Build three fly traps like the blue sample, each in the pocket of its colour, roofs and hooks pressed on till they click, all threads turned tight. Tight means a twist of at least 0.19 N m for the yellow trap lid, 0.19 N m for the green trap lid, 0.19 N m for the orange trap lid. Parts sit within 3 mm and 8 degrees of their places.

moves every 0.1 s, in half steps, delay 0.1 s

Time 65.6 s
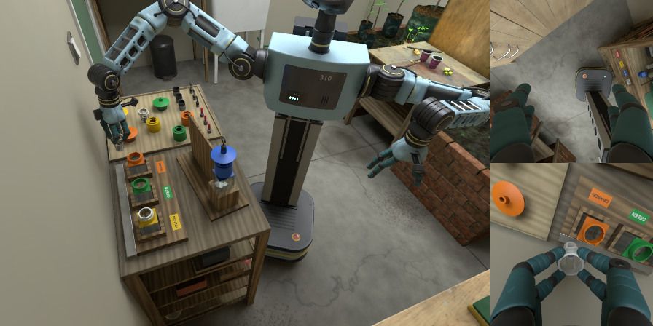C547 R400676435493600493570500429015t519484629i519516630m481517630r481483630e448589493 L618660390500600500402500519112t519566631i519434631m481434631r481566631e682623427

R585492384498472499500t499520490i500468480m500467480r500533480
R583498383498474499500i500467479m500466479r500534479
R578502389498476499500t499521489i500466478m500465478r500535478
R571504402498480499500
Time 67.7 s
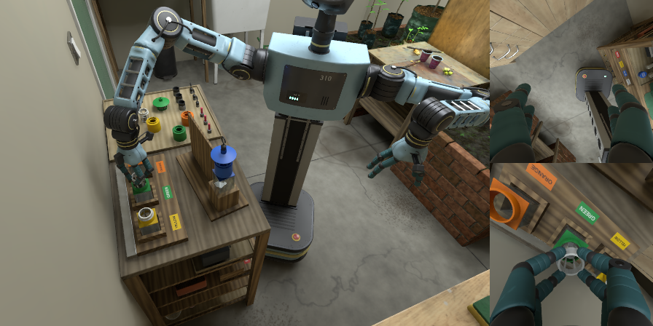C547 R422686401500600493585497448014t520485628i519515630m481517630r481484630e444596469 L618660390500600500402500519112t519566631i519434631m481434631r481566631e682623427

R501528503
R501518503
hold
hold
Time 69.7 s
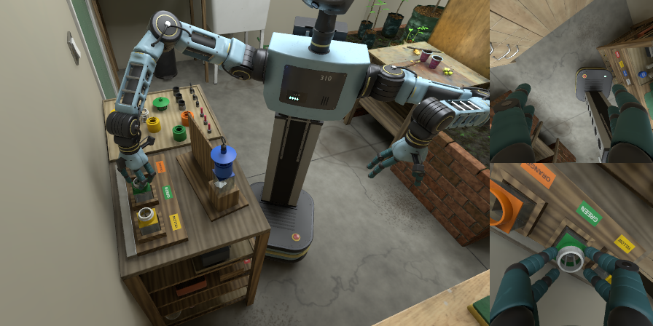C547 R422689401500600493585496448037t519473631i519526631m481526631r481473631e444597469 L618660390500600500402500519112t519566631i519434631m481434631r481566631e682623427

R480480591
R474492619503504499500
R469502637503504499500
R468506645504504500500
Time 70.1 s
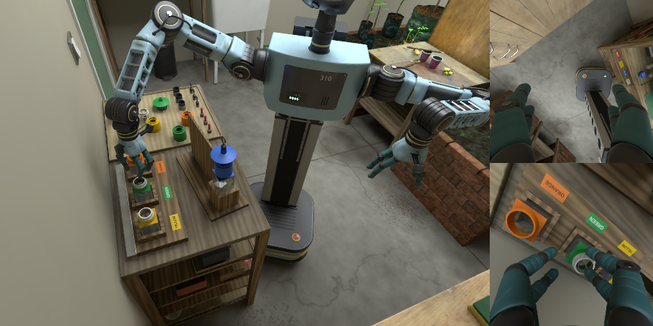C547 R419685412500600493585497447040t519472631i519528631m481528631r481472631e444594479 L618660390500600500402500519112t519566631i519434631m481434631r481566631e682623427

R467510649504504500500
R469512649504506500500
R468512651504506500500
R468512651504506500500
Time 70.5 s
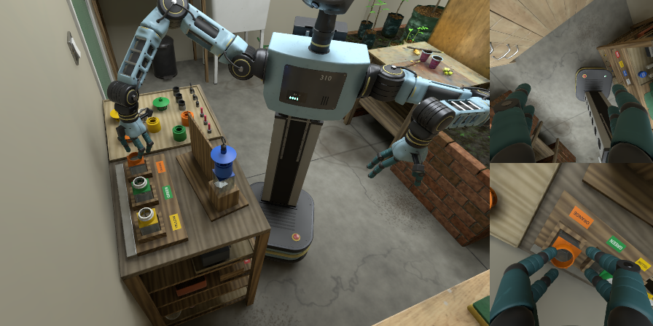C547 R414686434500600494584497445040t519472631i519528631m481528631r481472631e448589492 L618660390500600500402500519112t519566631i519434631m481434631r481566631e682623427

R468512651504506500500
R466512650504506500500
R466512650504506500500
R466512650506506500500
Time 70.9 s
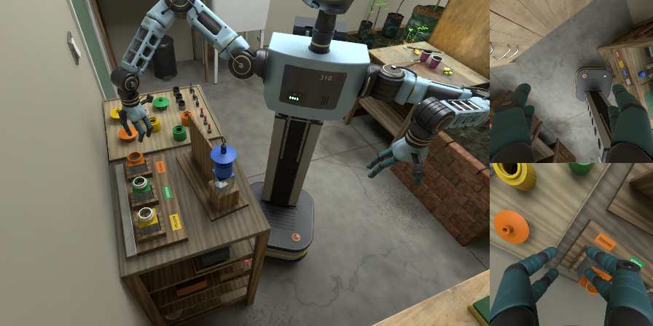C547 R409688457500600495582497442040t519472631i519528631m481528631r481472631e453586502 L618660390500600500402500519112t519566631i519434631m481434631r481566631e682623427

R466512650
R469514649504504500500
R467514649504506500500
R467518647
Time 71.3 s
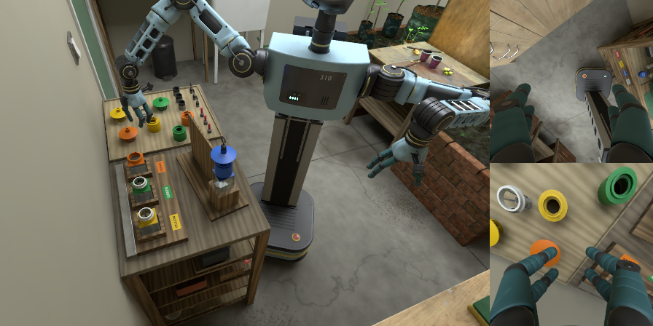C547 R404690480500600497580498440040t519472631i519528631m481528631r481472631e456587509 L618660390500600500402500519112t519566631i519434631m481434631r481566631e682623427

R471522639504504500500e504532543
R474526626504504500500
R479526597
R485526572
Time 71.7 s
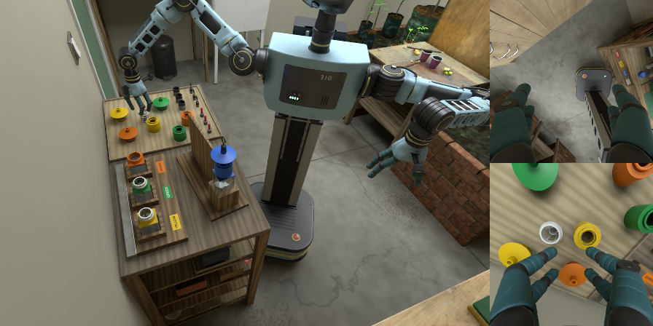C547 R399694502501600498579498438040t519472631i519528631m481528631r481472631e457591516 L618660390500600500402500519112t519566631i519434631m481434631r481566631e682623427

R490524546
R495522528
R498520516
R501518509
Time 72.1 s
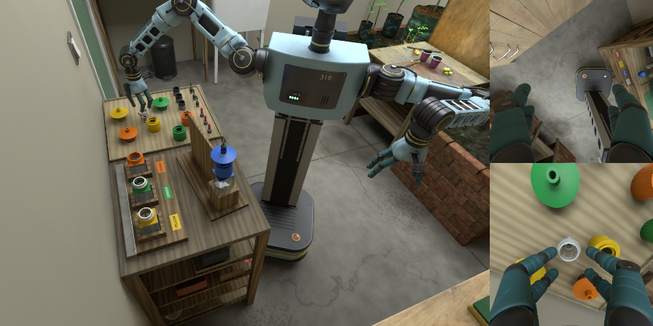C547 R397698511501600499578499438040t519472631i519528631m481528631r481472631e456595518 L618660390500600500402500519112t519566631i519434631m481434631r481566631e682623427

hold
hold
R502502501
hold
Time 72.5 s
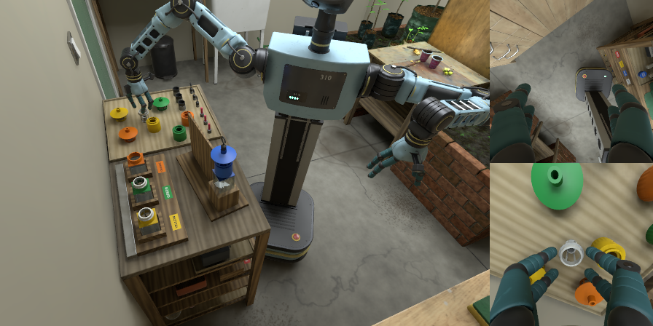C547 R397700512501600500578499438040t519472631i519528631m481528631r481472631e455597518 L618660390500600500402500519112t519566631i519434631m481434631r481566631e682623427

hold
hold
R502512501
R502524501
R502530501
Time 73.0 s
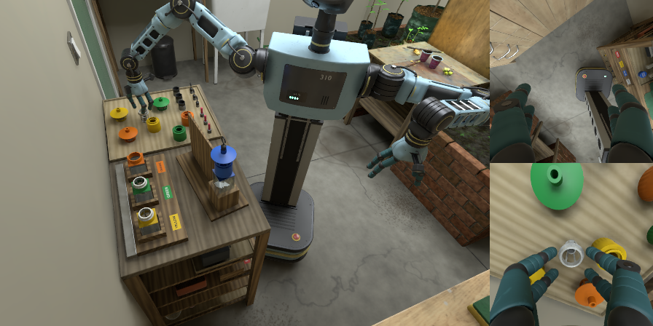C547 R397701512501600500578499438040t519472631i519528631m481528631r481472631e455597518 L618660390500600500402500519112t519566631i519434631m481434631r481566631e682623427

R500530500t500506500i500494500m500494500r500505500
R500522500t500512500i500488500m500488500r500511500
R502514501r500511500
R502506501t500507498i500488497m500488497r500512497
